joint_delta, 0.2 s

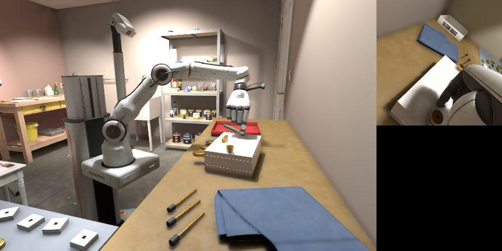R joints -42 37 60 -76 122 72, 608 320 113, 1 -1 -100, 31 -95 1, 26, tips 22 34 176, 21 100 178, 9 63 95, -14 57 86, -31 56 78. Torso joints 375. Base. Camera 931 -650 385, -54 81 -24, 84 55 -2

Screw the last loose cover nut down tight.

R499468548532428499499t500500500i500499500m499498509r500500503l500500505 B500500500
